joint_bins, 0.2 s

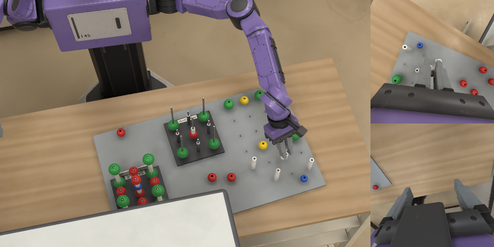R joints 155 -3 -23 77 42 -98 8, 528 -363 1089, 0 0 -100, 0 -100 0, 94. L joints 121 54 53 59 79 78 1, 658 539 965, 40 17 -90, 39 -92 0, 13. Torso joints 649. Base. Camera 1349 203 2542, -47 2 -88, 12 99 -4

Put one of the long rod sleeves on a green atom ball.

128 128 128 128 128 128 128 255 152 138 124 164 116 142 138 18 128 128 128 128
